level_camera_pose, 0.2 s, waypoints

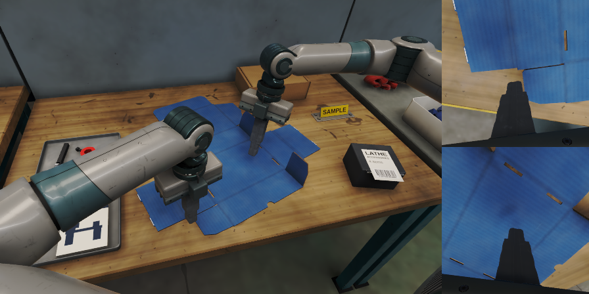R 124 552 574, -11 98 -18, 85 0 -52, 0. L -39 566 360, 0 100 0, 83 0 55, 0. Base. Camera 612, 4 69 73, 100 -5 0
R531638394489598482585500448000 L490641340500600500583500555000 B500500500

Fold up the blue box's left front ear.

R531642393489598482585500448040 L490644340500600500583500555000
